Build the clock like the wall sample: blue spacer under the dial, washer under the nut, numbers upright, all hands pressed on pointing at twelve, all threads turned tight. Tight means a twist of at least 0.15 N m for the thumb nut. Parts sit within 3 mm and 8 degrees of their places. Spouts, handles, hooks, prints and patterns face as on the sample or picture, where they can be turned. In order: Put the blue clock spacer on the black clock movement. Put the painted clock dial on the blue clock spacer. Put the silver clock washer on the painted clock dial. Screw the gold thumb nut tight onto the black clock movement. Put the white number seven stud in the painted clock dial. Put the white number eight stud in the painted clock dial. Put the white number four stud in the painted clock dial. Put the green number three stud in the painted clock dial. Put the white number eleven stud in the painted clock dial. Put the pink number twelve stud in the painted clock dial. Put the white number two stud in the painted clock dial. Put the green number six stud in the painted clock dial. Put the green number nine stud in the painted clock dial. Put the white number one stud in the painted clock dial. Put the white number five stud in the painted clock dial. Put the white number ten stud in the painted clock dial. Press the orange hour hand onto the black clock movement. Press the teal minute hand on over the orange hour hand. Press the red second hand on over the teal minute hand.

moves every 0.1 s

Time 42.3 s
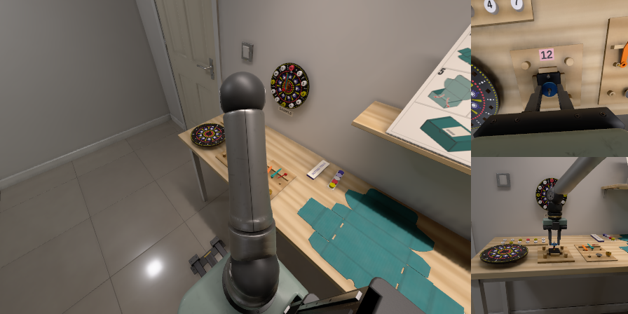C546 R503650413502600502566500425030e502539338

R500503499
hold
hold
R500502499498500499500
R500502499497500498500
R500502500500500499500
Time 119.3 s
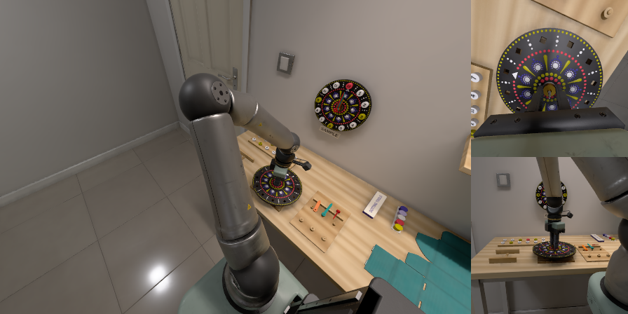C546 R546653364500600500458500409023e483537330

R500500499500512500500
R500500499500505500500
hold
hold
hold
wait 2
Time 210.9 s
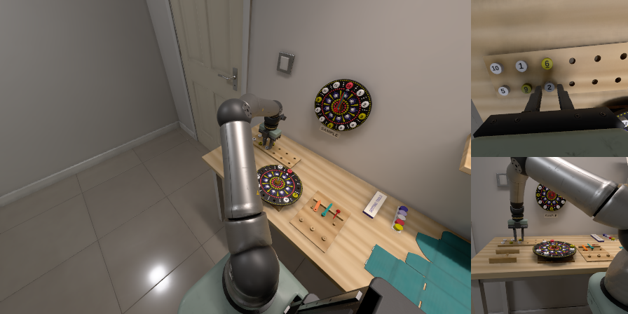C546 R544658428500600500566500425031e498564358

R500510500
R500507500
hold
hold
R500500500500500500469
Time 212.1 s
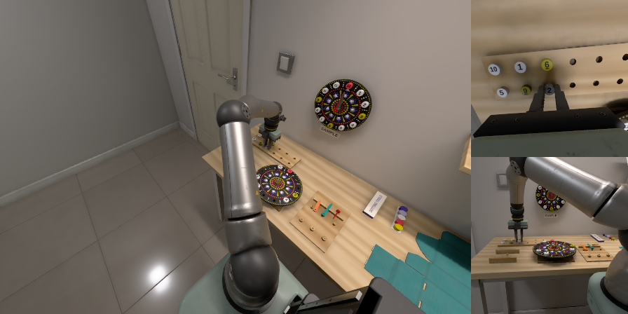C546 R544658427500600500566500425019e498565358

R503478491
R507474479
R511474467
R514478459
R516484455
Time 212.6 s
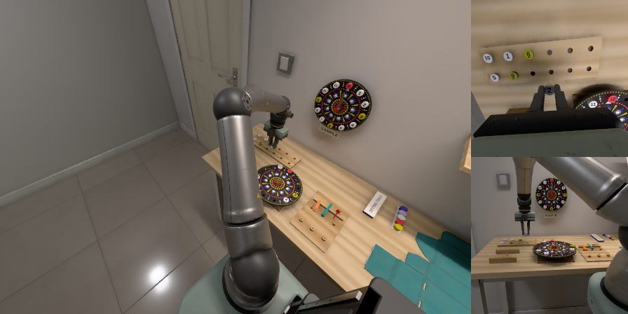C546 R549645414500600500566500425019e497551348

R516489454e501474477
R515492454e501477477
R516495454e504479477
R517497453e507480477
R516499453e508481478
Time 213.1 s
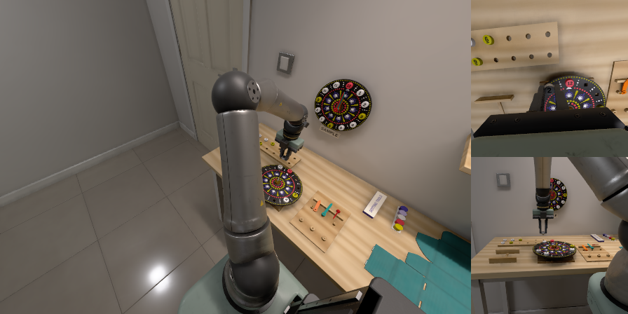C546 R557641388500600500566500425019e499537335

R516501453e509483480
R516504453e510486481
R516507454e511489483
R514511459e512492489
R512514466e511496495
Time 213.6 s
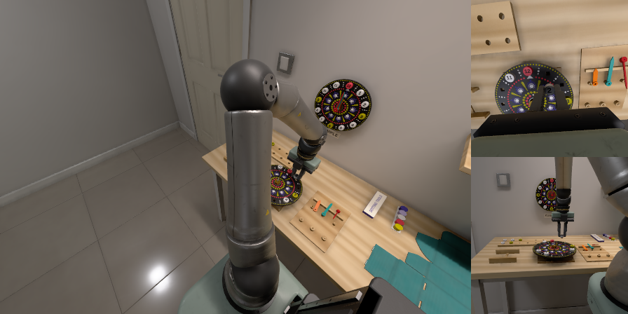C546 R566644362500600500566500425019e505530325

R508514479
R503512491
R501508497
R501505499
R500503500
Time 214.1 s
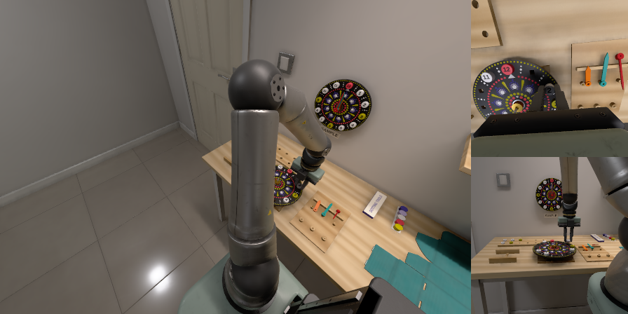C546 R568650356500600500566500425019e508530326

hold
hold
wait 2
R500501501501500500500
R500502501502500499500
R500504500502500499500
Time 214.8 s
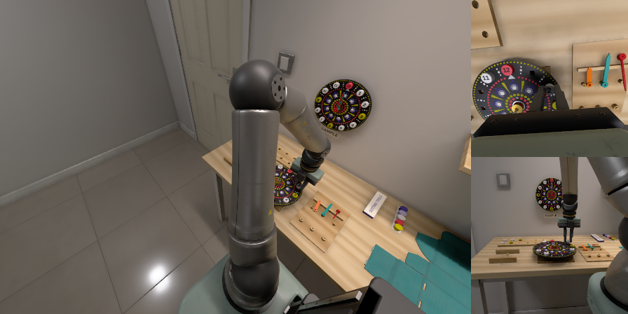C546 R568651356501600501566501425019e508530326

R500504500
R500503500
hold
hold
R500504500
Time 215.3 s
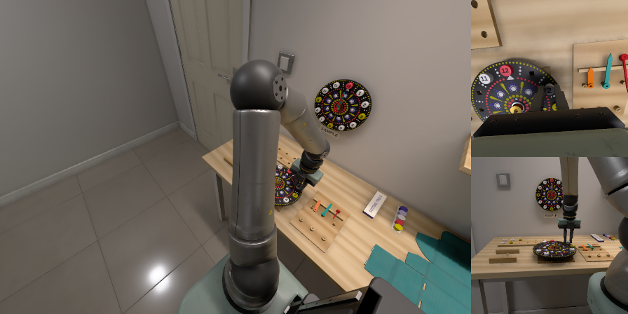C546 R568652356501600502566501425019e509530326

R500507500
R500508500
R500508500
hold
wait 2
R499503500
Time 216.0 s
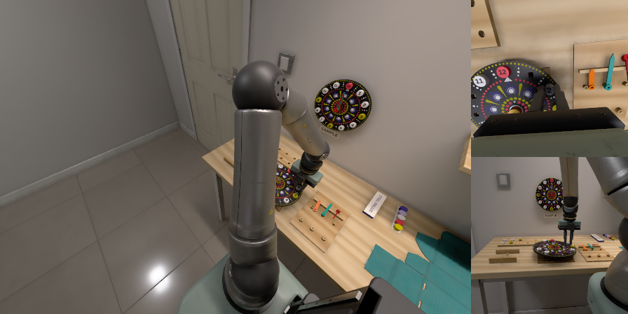C546 R568654356501600503566501425019e510531327

R499500500500500500512
hold
hold
hold
R500498501
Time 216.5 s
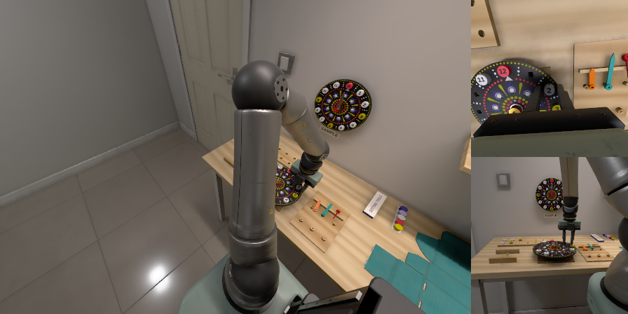C546 R568654356501600502566501425031e509531327

R500495501
R500490501
R499483508
R497478518
R494479532
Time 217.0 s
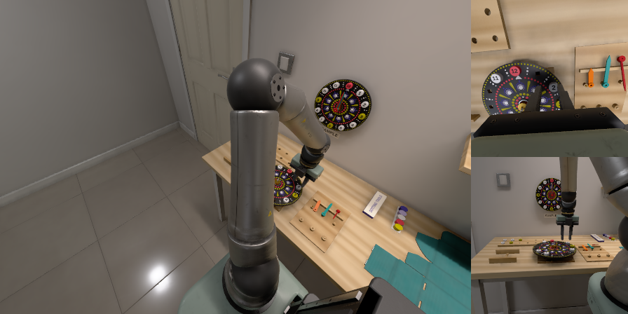C546 R567646360501600503566501425031e507529324

R492483542499500500500
R490488549
R490492550
R491495551500500501500e493520526
R490498551
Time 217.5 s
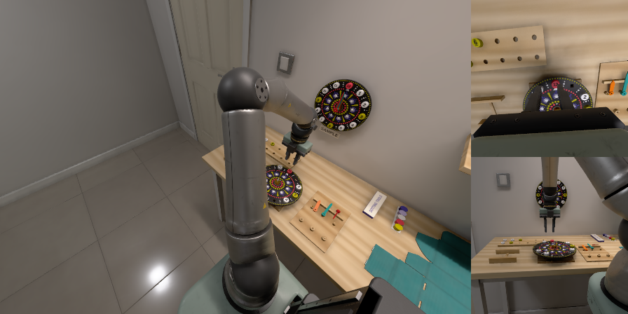C546 R562640387500600501566501425031e502537335

R490501551
R491502551500500500500
R491505551
R490507550
R490511550
